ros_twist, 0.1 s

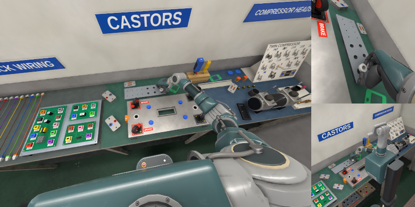R 624 -147 36, 2 2 -100, 72 70 2, 13, tips 17 27 106, 17 67 108, 6 43 68, -10 41 60, -22 40 55. Base. Head -10 60. Camera 130 -6 718, 49 -9 -87, -17 -98 1

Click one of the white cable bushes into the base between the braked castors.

twist: {linear: {x: -0.096, y: 0.114, z: 0.128}, angular: {x: -0.02, y: 0.00, z: -0.13}}
gripper: {position: 0.011}
thumb: {thumb_x: 0.000, thumb_y: 0.000, thumb_z: 0.000}
index: {index_x: 0.000, index_y: 0.000, index_z: 0.000}
middle: {middle_x: 0.000, middle_y: 0.000, middle_z: 0.000}
ring: {ring_x: 0.000, ring_y: 0.000, ring_z: 0.000}
little: {little_x: 0.000, little_y: 0.000, little_z: 0.000}
cmd_vel: {linear: {x: 0.000, y: 0.000}, angular: {z: 0.00}}
head: {pan: 0.00, tilt: 0.00}
